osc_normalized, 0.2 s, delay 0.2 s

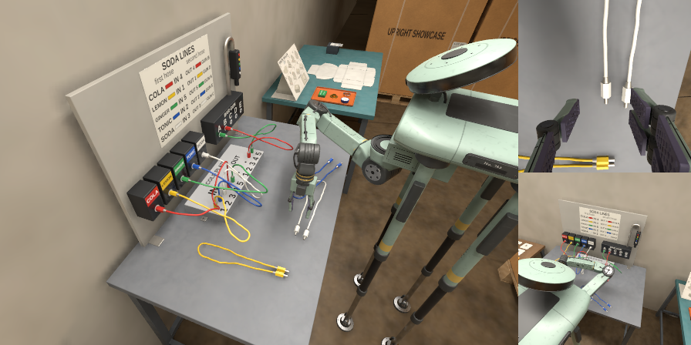R 430 271 106, -3 13 -99, -98 -21 1, 56. Base. Camera 170 938 915, 41 -62 -66, -84 -55 -1

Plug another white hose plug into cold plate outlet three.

[-0.005, 0.002, -0.006, 0.000, 0.000, 0.000, 0.07, 0.000, 0.000, 0.000]
